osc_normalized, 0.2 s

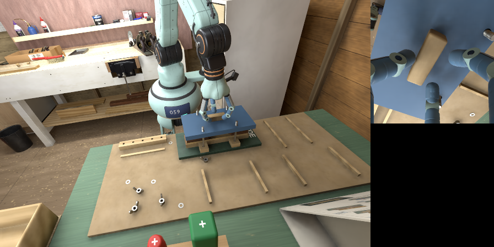R 414 127 152, -4 4 -100, 100 -5 -4, 44, tips 0 -30 147, 26 15 146, -26 15 146. Base. Camera 918 -15 522, -79 4 -61, 14 98 -11

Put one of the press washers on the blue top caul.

[0.000, 0.000, 0.130, 0.000, 0.000, 0.000, 0.38, 0.000, 0.000, 0.000, 0.000, 0.000, 0.000, 0.000, 0.000, 0.000, 0.000, 0.000, 0.000]
